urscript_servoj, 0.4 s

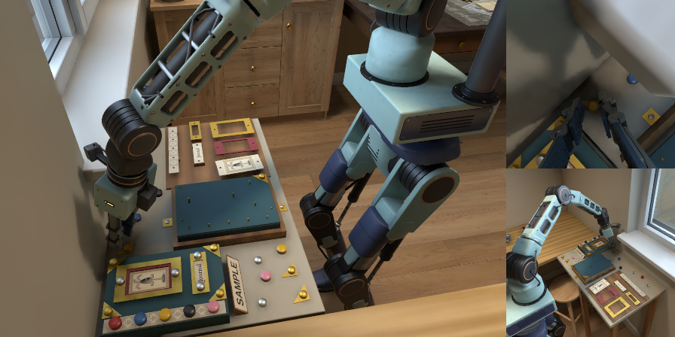R joints -33 61 -17 74 0 36 57, 660 193 45, 27 -16 -95, -52 -86 0, 25. Torso joints 407. Base. Camera 509 729 632, -16 -75 -65, -98 21 0
servoj([-0.5814, 1.0636, -0.2996, 1.2962, -0.0034, 0.6262, 1.0031])
rq_move(210)
set_torso([0.407])
set_base([0.000, 0.000, 0.0000])

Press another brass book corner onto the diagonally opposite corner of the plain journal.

servoj([-0.5808, 1.0771, -0.2980, 1.2970, -0.0020, 0.6108, 1.0052])
set_base([0.000, 0.000, 0.0001])
